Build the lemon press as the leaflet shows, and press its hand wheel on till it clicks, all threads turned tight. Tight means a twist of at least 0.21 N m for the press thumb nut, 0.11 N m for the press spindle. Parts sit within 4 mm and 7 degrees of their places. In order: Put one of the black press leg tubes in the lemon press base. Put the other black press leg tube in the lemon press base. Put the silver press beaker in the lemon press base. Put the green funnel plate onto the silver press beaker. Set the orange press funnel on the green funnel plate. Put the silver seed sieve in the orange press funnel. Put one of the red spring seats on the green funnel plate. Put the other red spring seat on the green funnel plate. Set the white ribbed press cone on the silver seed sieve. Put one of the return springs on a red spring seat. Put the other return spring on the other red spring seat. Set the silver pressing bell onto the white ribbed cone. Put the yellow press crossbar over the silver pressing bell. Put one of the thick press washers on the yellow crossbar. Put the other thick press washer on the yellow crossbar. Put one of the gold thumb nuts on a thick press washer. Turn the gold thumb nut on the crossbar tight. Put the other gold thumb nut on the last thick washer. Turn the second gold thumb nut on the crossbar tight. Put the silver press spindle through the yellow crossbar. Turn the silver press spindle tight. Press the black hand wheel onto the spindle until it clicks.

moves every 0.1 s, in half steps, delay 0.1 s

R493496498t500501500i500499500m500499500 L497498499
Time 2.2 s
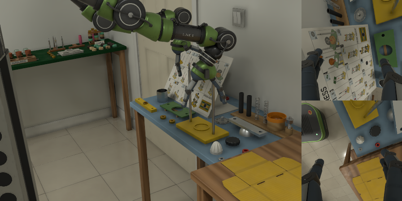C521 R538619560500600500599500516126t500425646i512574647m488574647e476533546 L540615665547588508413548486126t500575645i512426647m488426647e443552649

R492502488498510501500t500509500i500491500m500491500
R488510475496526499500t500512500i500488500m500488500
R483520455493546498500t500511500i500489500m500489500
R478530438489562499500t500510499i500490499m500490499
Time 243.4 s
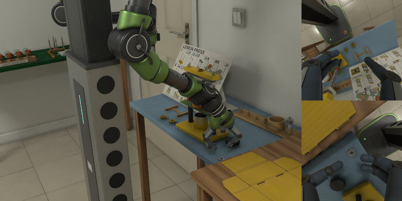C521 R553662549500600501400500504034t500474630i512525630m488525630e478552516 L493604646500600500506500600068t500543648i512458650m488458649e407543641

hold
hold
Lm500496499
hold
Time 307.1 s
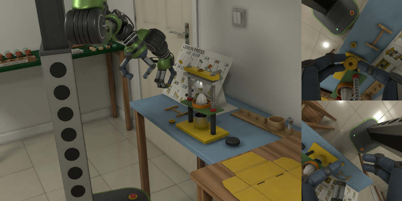C521 R478605595500600500402500521042t500470630i512529631m488529631e448537515 L508630636501600498558501581021t500519629i512481630m488481630e434559680

L533380428502494499500
L542386421502494499500
L558400418502494499500
L573412415502494499500
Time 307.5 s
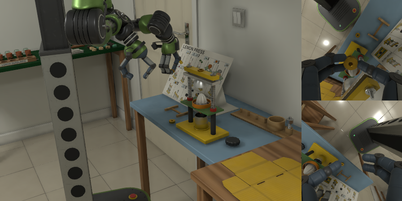C521 R478605595500600500402500521042t500470630i512529631m488529631e448537515 L513610624502600499556500583021t500519629i512481630m488481630e442558672

L590430414502492499500
L601442415502492499500t500496499
L608450419500492500500
L611454420501492502500
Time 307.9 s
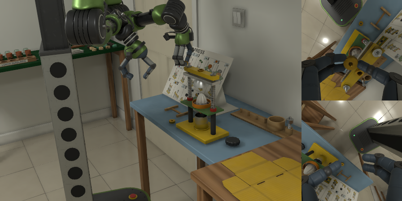C521 R478605595500600500402500521042t500470630i512529631m488529631e448537515 L528597609502600500552499585021t500519629i512481630m488481630e456553657

L612456424499490503500
L607462429499490503500
L585482445498492501500
L557502463500494500500
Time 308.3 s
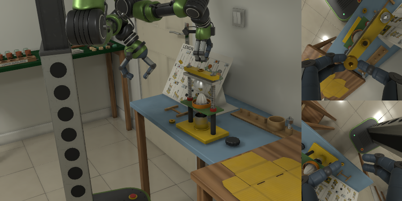C521 R478605595500600500402500521042t500470630i512529631m488529631e448537515 L547591596500600500548500588021t500519629i512481630m488481630e474540642

L530510482
hold
L502502499
hold
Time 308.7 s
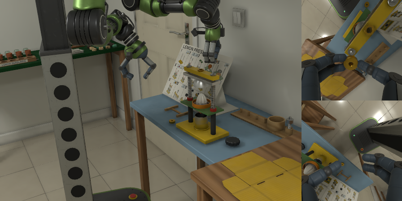C521 R478605595500600500402500521042t500470630i512529631m488529631e448537515 L552592593500600501546499589021t500519629i512481630m488481630e481531636

hold
hold
L497502503498500501500
L497508503497500503500
L497520505
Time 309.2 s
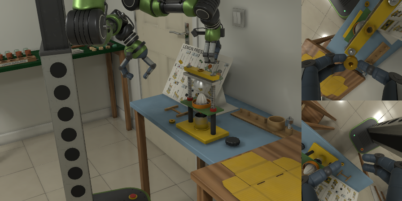C521 R478605595500600500402500521042t500470630i512529631m488529631e448537515 L552592592500600500546500589021t500519629i512481630m488481630e481531636

L497528503
L497534503
L496536501
L496526501
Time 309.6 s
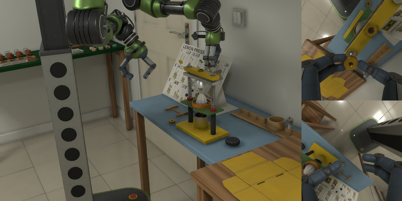C521 R478605595500600500402500521042t500470630i512529631m488529631e448537515 L552596593498600499546501589021t500519629i512481630m488481630e482530636

hold
hold
hold
Li500505497
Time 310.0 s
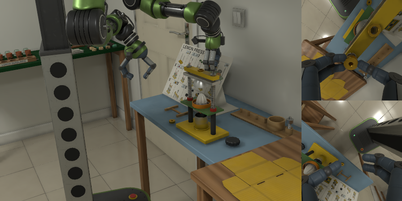C521 R478605595500600500402500521042t500470630i512529631m488529631e448537515 L552600593499600499546501589021t500519629i512481630m488481630e482530636

hold
L497498503
hold
L497502503
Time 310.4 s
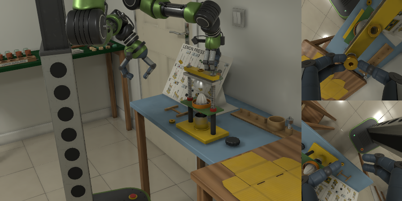C521 R478605595500600500402500521042t500470630i512529631m488529631e448537515 L552600593499600499546501589021t500519629i512482630m488481630e482530636

L497506503
L497510503
L497512503
L497510503
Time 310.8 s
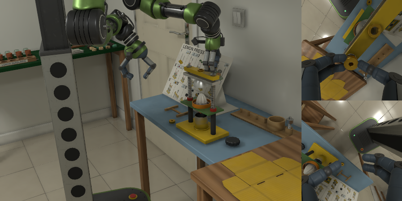C521 R478605595500600500402500521042t500470630i512529631m488529631e448537515 L552601593499600499546501589021t500519629i512482630m488482630e482530636

hold
hold
hold
hold
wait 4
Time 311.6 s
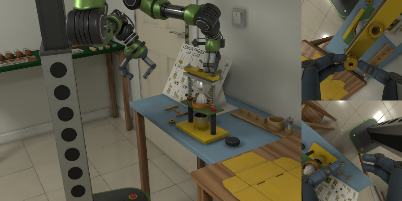C521 R478605595500600500402500521042t500470630i512529631m488529631e448537515 L552603593499600499546501589021t500519629i512482630m488481630e482530636

L497496503500522500500
L497498503500548500500t500494497i500506498m500506498
L497498503500582500500t500493497
L497498503498610501500
L499498503499628498500
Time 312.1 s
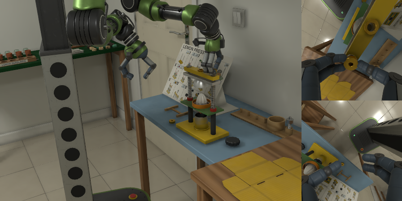C521 R478605595500600500402500521042t500470630i512529631m488529631e448537515 L552603593498600500563502578020t500519629i512482630m488482630e480534638

L499498503499636498500
L499498503499638498500
L499498503499636498500
L499498503499620496500
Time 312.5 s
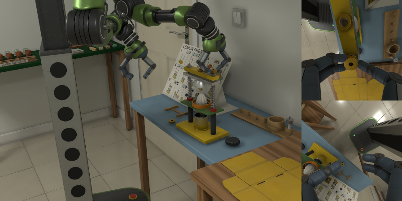C521 R478605595500600500402500521042t500470630i512529631m488529631e448537515 L552603593497600501598503517020t500519629i512483630m488482630e472543647

L499496503497596497500
L499496503497562497500
hold
hold
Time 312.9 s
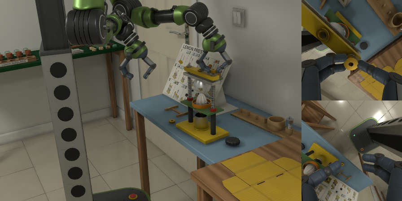C521 R478605595500600500402500521042t500470630i512529631m488529631e448537515 L553603592498600502592502461020t500519629i512483630m488482630e469546652

hold
hold
hold
L499498503500498500500t500496499i500503499m500503499
L499498503501492502500t500501500i500501500m500501500
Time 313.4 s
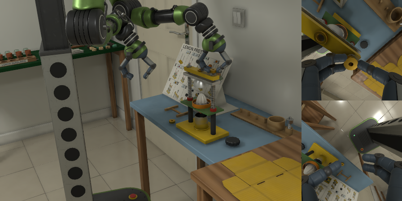C521 R478605595500600500402500521042t500470630i512529631m488529631e448537515 L553603592499600502590502456020t500519629i512482630m488482630e469547653

L499498503501474504500t500502500i500499500m500499500
L497498503502450508500t500503500i500497500m500497500
L497500503503414516500t500503500i500496500m500496500
L496500501500382521500t500503500i500496500
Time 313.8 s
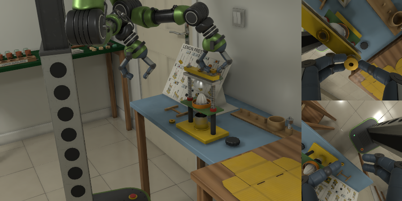C521 R478605595500600500402500521042t500470630i512529631m488529631e448537515 L552603593497600502594504467024t500521630i512481630m488480631e470546652

L496500501498362520500
L498498501498352513500t500502499
L499498503498348507500t500501500
L499496503499348503500i500499500
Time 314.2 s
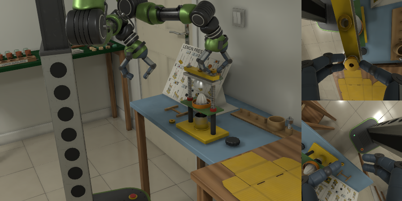C521 R478605595500600500402500521042t500470630i512529631m488529631e448537515 L552603593487599497596514524030t500524630i512478630m488477631e477539645

L499496503500348500500m500499500
L499496503502348499500
L499498503502348499500
L499498504502348499500
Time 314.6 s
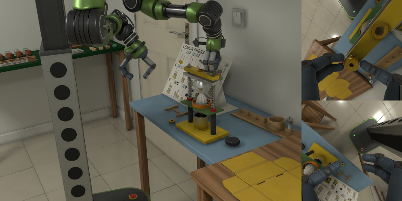C521 R478605595500600500402500521042t500470630i512529631m488529631e448537515 L552603592494599485537517592032t500525630i512477631m488477631e483532640

L499498504502348499500
L497496505503348501500
L496496506501348502500
L497496505501348502500
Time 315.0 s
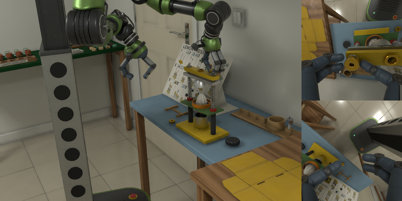C521 R478605595500600500402500521042t500470630i512529631m488529631e448537515 L552603592506599485466516592032t500525630i512477631m488476631e490524637

L497498505501348502500
L497498503501348502500
L495498504501346502500
L495498504499346503500
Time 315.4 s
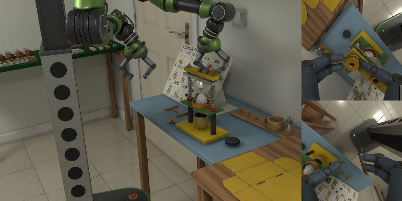C521 R478605595500600500402500521042t500470630i512529631m488529631e448537515 L553603592516599496405516526032t500525630i512477631m488476631e493523639

L494498502499348503500
L494498502498348501500
L494498502498348501500
L494498502498348501500
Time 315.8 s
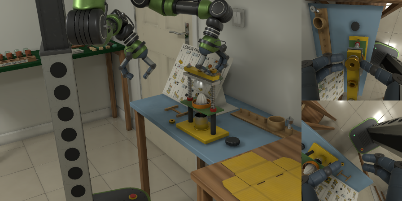C521 R478605595500600500402500521042t500470630i512529631m488529631e448537515 L553603593513599509417516446032t500525630i512477631m488476631e489530645

L496496501498348501500
L496498501498348501500
L496498501498348501500
L496498499498352501500
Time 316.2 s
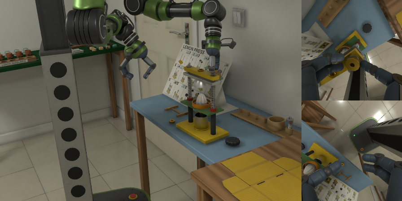C521 R478605595500600500402500521042t500470630i512529631m488529631e448537515 L553603593502599516485516402032t500525630i512477631m488476631e482538649

L496498499497372499500
L497498499497400499500
L497498499499438498500
L497498499499468498500
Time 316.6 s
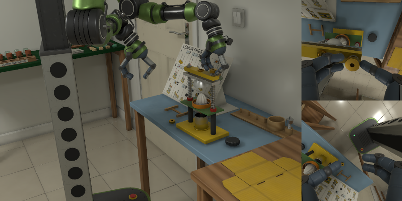C521 R478605595500600500402500521042t500470630i512529631m488529631e448537515 L552603593491599513555516418032t500525630i512477631m488476631e477542651

hold
hold
hold
hold
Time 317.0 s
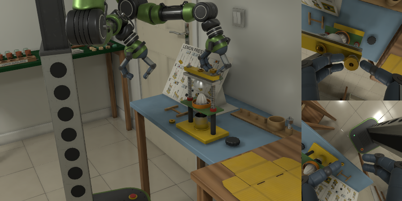C521 R478605595500600500402500521042t500470630i512529631m488529631e448537515 L552603593490599511566515426032t500525630i512477631m488476631e476542650

L497498503500502500500t500495500i500505500m500506500
L497498503500504500500
L497498503500506500500t500495500i500505500
L497498503500510500500t500500499i500505500m500506499
L496500501500528500500i500505500m500501499
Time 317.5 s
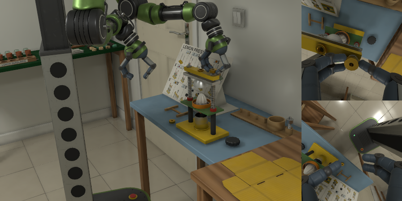C521 R478605595500600500402500521042t500470630i512529631m488529631e448537515 L552603593490599512564515425024t500522630i512481631m488481631e476542650

L496500501500550500500t500495498i500502499m500502499
L496498501500586500500t500491496i500503498m500503498
L498498501500616500500t500489495i500504497m500505498
L498498501500638500500i500505497
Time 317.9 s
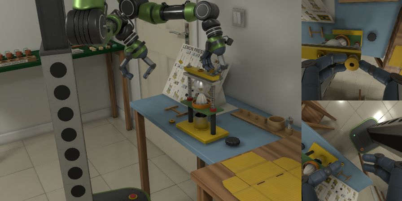C521 R478605595500600500402500521042t500470630i512529631m488529631e448537515 L552603593494599515539516409022t500521629i512482631m488483630e477542651

L497498503498648501500
L497496503498652501500i500506497m500505498
L497496503498654501500
L497496503499654503500
